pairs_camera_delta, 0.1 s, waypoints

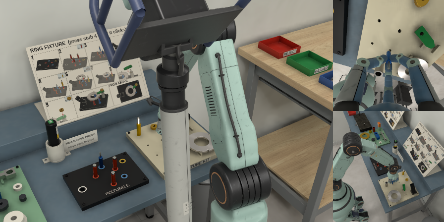R 15 90 1476, -2 82 58, 90 -24 37, 8, tips 0 -11 146, 11 6 146, -10 6 146. Base. Camera 978, 2 -82 -57

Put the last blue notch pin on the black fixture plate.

position x=-46 y=+1 z=-47 grip=-8 thumb thumb_x=+0 thumb_y=+15 thumb_z=-8 index index_x=-19 index_y=-11 index_z=-13 middle middle_x=+19 middle_y=-11 middle_z=-13 | base forward=+0 left=+0 turn_left=+0.0
